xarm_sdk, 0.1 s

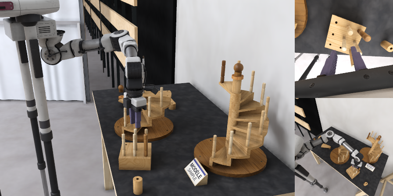R 389 -570 184, 0 0 -100, -3 -100 0, 34. Base. Camera -178 -1591 746, 49 80 -36, 85 -52 0
arm.set_servo_cartesian([388.9, -569.8, 183.9, 179.9, -0.2, -1.6])
arm.set_gripper_position(262)
base.move(0.0, 0.0, 0.0)

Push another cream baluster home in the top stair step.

arm.set_servo_cartesian([388.5, -570.0, 162.4, 180.0, -0.2, -1.6])
base.move(0.2, 0.1, 0.0)
